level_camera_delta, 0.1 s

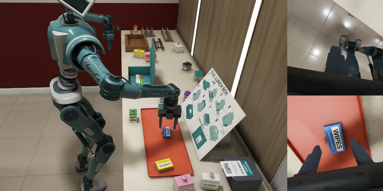R 140 800 913, -2 100 -1, 100 2 -5, 62. L -240 707 1683, 1 100 0, 40 0 -92, 0. Base. Camera 1678, 1 56 83, 100 -2 0

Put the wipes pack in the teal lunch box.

R499529502500500500500 L500500500 B500500500
